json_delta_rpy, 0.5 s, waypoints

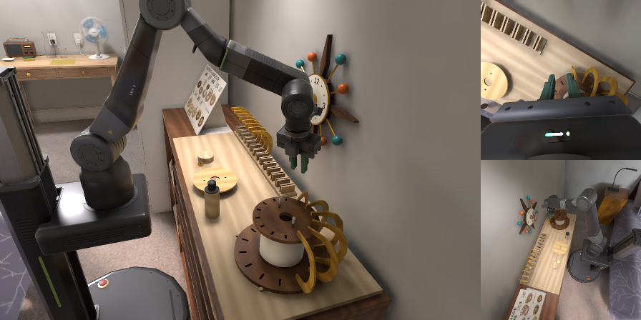R 600 -205 215, 25 16 -96, 55 -83 0, 22. Base. Camera 196 -855 655, 28 82 -49, 95 -31 4

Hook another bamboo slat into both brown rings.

{"arm": {"position": {"x": 20.8, "y": 201.1, "z": -1.6}, "rotation": {"roll": 0.0, "pitch": 0.3, "yaw": -17.9}}, "base": {"forward": -0.1, "left": 0.1, "turn_left": 0.0}}
